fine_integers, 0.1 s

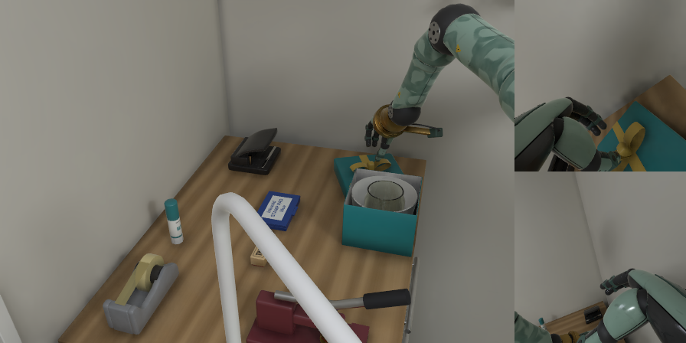R 389 -111 1246, -3 89 -46, 99 10 14, 81, tips 13 -10 103, 18 89 104, 3 90 105. L 532 72 914, 22 3 -98, -91 35 -20, 34, tips 13 -16 104, 18 -62 105, 4 -63 105. Camera -242 699 1484, 77 -34 -53, -43 -90 -5
38910,-11073,124569,-14192,-17098,-10080,8060,1260,-1033,10330,1784,8896,10429,338,8961,10529,53208,7153,91354,-16759,24181,-1534,3378,1266,-1621,10403,1756,-6246,10521,356,-6272,10499

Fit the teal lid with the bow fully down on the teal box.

38946,-11041,124564,-14203,-17116,-10080,8060,1258,-1031,10331,1785,8895,10429,337,8961,10529,53548,7216,89196,-16759,24179,-1534,3389,1282,-1607,10404,1785,-6298,10497,356,-6271,10475
